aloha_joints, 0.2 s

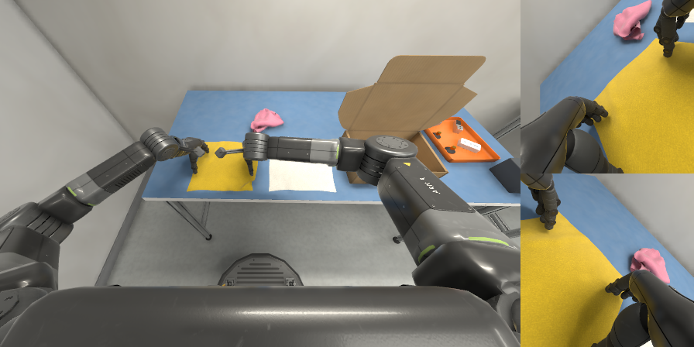R joints 72 14 -92 91 -146 73 -103, 502 43 824, 0 0 -100, 99 16 0, 90, tips 15 -7 124, 21 96 127, 4 100 125, -12 101 122, -27 99 105. L joints 43 51 -53 104 42 -61 34, 508 238 824, -1 0 -100, -97 22 1, 92, tips 15 6 125, 21 -100 125, 4 -101 126, -13 -101 121, -28 -100 104. Torso joints 295. Base. Head 0 54. Camera 84 2 1373, 55 0 -84, 0 -100 0
[0.754, 0.884, -0.921, 1.812, 0.725, -1.070, 0.596, 0.95, 0.015, 0.006, 0.125, 0.021, -0.100, 0.125, 0.004, -0.101, 0.126, -0.013, -0.101, 0.121, -0.028, -0.100, 0.104, 1.251, 0.237, -1.606, 1.585, -2.551, 1.267, -1.794, 0.94, 0.015, -0.007, 0.124, 0.021, 0.096, 0.127, 0.004, 0.100, 0.125, -0.012, 0.101, 0.122, -0.027, 0.099, 0.105, 0.295, 0.000, 0.000, 0.000, 0.000, 0.948]

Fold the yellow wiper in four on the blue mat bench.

[0.748, 0.883, -0.923, 1.808, 0.719, -1.063, 0.597, 0.95, 0.015, 0.006, 0.125, 0.021, -0.100, 0.126, 0.004, -0.101, 0.126, -0.012, -0.100, 0.122, -0.028, -0.100, 0.104, 1.244, 0.235, -1.612, 1.584, -2.560, 1.265, -1.788, 0.94, 0.014, -0.007, 0.124, 0.022, 0.101, 0.125, 0.004, 0.100, 0.125, -0.012, 0.101, 0.122, -0.028, 0.099, 0.105, 0.295, 0.000, 0.000, 0.000, 0.000, 0.946]
